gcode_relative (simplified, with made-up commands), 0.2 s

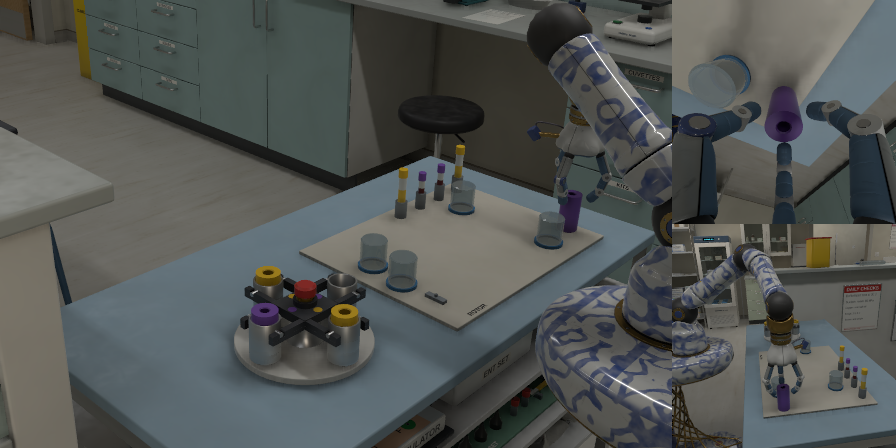R 414 -340 88, 0 0 -100, 0 -100 0, 54, tips 0 -35 147, 30 17 147, -30 18 147. Base. Camera -310 1124 764, 61 -66 -44, -72 -69 3

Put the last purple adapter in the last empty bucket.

G91 G1 X0.0 Y0.0 Z0.0 A0.0 B0.0 C0.0 S45.2
M100 (thumb) 0.0 5.4 0.0
M100 (index) -5.7 -3.5 0.0
M100 (middle) 5.6 -3.6 0.1
